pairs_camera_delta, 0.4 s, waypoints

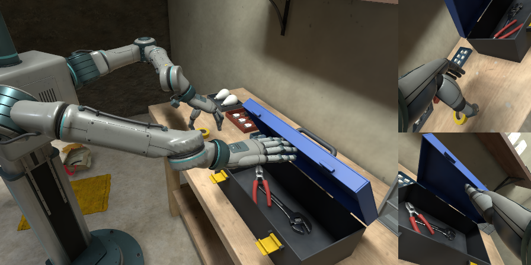R 146 93 625, 47 65 59, 83 -56 -3, 26, tips 56 104 74, 27 140 92, 5 149 98, -17 141 92, -40 121 80. L 26 -17 925, 4 80 60, -100 5 1, 82, tips 15 1 122, 22 -95 121, 4 -97 123, -13 -97 120, -28 -96 102. Camera 607, -1 -84 -55

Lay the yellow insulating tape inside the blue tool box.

R: position x=-1 y=+0 z=+0 rotation rx=-0.1 ry=+0.1 rz=-0.1 grip=+1 thumb thumb_x=+0 thumb_y=+0 thumb_z=+0 index index_x=+0 index_y=+0 index_z=+0 middle middle_x=+0 middle_y=+2 middle_z=-4 ring ring_x=+0 ring_y=+0 ring_z=+0 little little_x=+0 little_y=+0 little_z=+0 | L: position x=-10 y=-22 z=+90 rotation rx=+1.5 ry=-5.8 rz=-2.2 grip=-1 thumb thumb_x=+0 thumb_y=+0 thumb_z=+0 index index_x=+0 index_y=+0 index_z=+0 middle middle_x=+0 middle_y=+0 middle_z=+0 ring ring_x=+0 ring_y=+0 ring_z=+0 little little_x=+0 little_y=+0 little_z=+0
